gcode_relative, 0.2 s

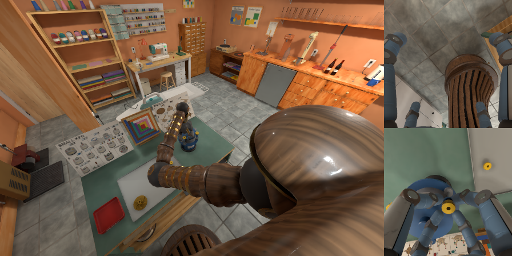R 660 -384 1011, 0 0 -100, 84 55 0, 33, tips 0 -26 178, 26 0 178, 0 26 177, -26 0 178. L 50 563 866, 0 0 -100, 97 23 0, 195, tips 0 110 179, 110 0 179, 0 -110 179, -110 0 179. Base. Head -36 46. Camera 98 -46 1791, 56 -41 -72, -59 -81 0

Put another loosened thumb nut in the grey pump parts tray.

T1 G91 G1 X-0.2 Y-0.4 Z0.1 A0.3 B-0.2 C-22.9 S36.4
T1 M100 (thumb) 0.0 -0.9 1.0
T1 M100 (index) 1.0 0.0 0.9
T1 M100 (middle) 0.0 1.1 0.7
T1 M100 (ring) -0.9 0.1 0.9
